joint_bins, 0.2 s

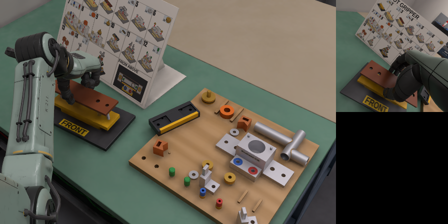R joints -26 15 93 -17 -75 36, 638 229 102, 1 9 -100, 99 -16 0, 50, tips 19 22 149, 30 90 150, 8 90 149, -13 52 68. Torso joints 807. Base. Camera 15 -265 819, 64 25 -73, 36 -93 -1

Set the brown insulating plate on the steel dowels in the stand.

127 128 126 127 128 128 77 128 128 128 128 128 128 128 128 128 128 128 128 128 128 128 128
